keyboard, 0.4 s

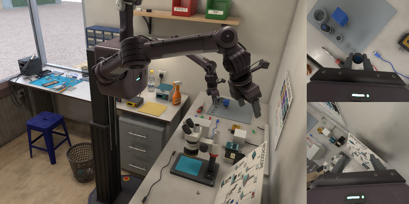R 359 407 756, 44 89 15, 32 0 -95, 76. L 473 788 1555, 30 94 14, 18 9 -98, 29. Base. Camera 904, 1 46 89, 100 -3 0

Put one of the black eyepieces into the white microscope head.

L> a40 r42 s88 i3 e24 j1 x29
